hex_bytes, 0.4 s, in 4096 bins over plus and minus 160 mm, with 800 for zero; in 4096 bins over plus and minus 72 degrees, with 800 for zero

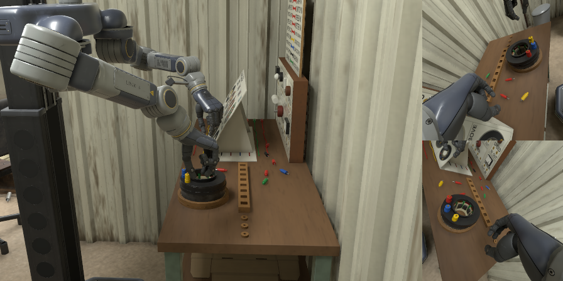R -35 439 1003, 0 100 -1, 82 0 57, 21, tips 15 29 124, 24 65 125, 6 65 125, -10 40 66, -21 39 60. L -18 446 1370, 0 100 0, -66 0 75, 10, tips 15 -29 125, 15 -65 126, 6 -43 74, -10 -40 66, -21 -39 60. Base. Camera 583, 0 33 94, 100 1 0

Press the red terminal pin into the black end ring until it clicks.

41164F8DB802809846C85800800800800800800800800800800800800800800800800800800800800800E33800800800800800800800800800800800800800800800800800800
